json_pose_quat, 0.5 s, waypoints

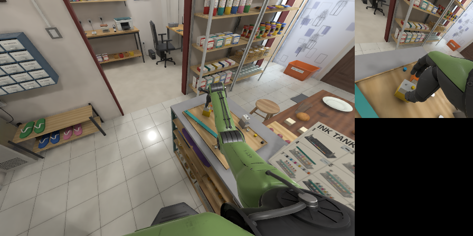R 698 -359 130, 7 9 -99, 78 -63 0, 47, tips 15 16 125, 24 78 125, 6 78 125, -10 40 66. Base. Camera 127 -17 683, 65 -14 -75, -21 -98 0
{"arm": {"position": [0.698, -0.359, 0.130], "rotation": [0.025, -0.900, -0.432, -0.054], "gripper": 0.047, "thumb": [0.015, 0.016, 0.125], "index": [0.024, 0.078, 0.125], "middle": [0.006, 0.078, 0.125], "ring": [-0.010, 0.040, 0.066]}, "base": [0.000, 0.000, 0.000]}

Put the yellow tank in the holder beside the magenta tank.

{"arm": {"position": [0.699, -0.366, 0.086], "rotation": [0.028, -0.904, -0.422, -0.063], "thumb": [0.015, 0.015, 0.125], "index": [0.023, 0.078, 0.125]}}
